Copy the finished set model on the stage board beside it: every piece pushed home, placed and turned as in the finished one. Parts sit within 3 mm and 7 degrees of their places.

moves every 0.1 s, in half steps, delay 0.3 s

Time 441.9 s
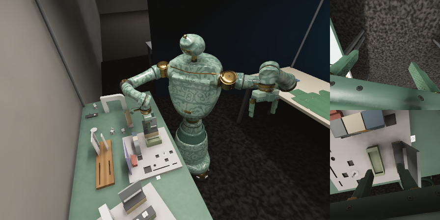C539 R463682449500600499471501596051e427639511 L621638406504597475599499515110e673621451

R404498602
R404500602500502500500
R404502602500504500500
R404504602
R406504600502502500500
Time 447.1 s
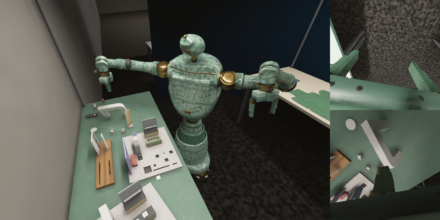C539 R396652510498600499524501597000e424628570 L621638406505597475599499515110e673621451

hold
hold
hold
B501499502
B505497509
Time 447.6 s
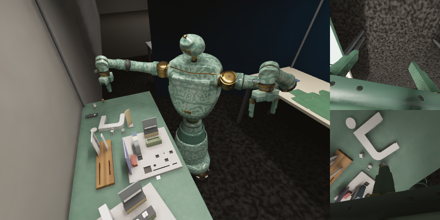C539 R396652509499600499525501597000e423628569 L621638406505597475599499515110e673621451

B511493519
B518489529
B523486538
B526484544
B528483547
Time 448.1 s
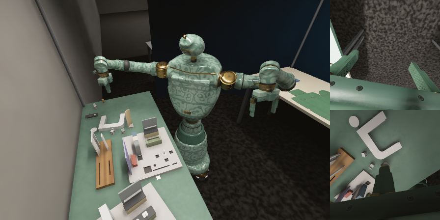C539 R393652498499600499520501598000e417628560 L623638407506597475598499520110e672621454

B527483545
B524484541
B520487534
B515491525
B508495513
